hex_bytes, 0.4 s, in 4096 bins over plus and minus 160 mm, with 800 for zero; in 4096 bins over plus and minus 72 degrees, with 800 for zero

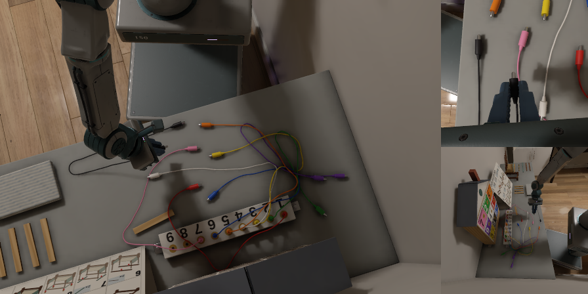R -163 1245 260, 37 92 9, 43 -8 -90, 10. Camera 1309, -1 98 21, 100 1 0

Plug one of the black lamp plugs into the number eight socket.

73CB7762D7984EB5DAFED
